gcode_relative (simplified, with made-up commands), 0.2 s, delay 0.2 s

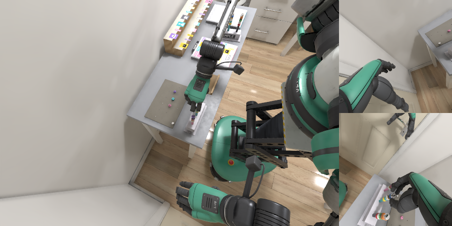R 402 33 962, 0 0 -100, 26 97 0, 16, tips 14 31 124, 24 62 125, 6 63 125, -10 41 63, -22 40 57. L 355 347 1016, 0 0 -100, -100 0 0, 96, tips 15 12 123, 21 -106 124, 4 -106 125, -13 -107 122, -28 -104 102. Base. Camera 405 320 1537, 17 -36 -92, -97 -22 -10

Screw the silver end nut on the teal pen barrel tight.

T1 G91 G1 X0.8 Y-0.2 Z-0.5 A-0.2 B0.1 C22.5 S16.7
T1 M100 (ring) 0.0 0.0 1.4
T1 M100 (little) -0.3 -0.1 1.4
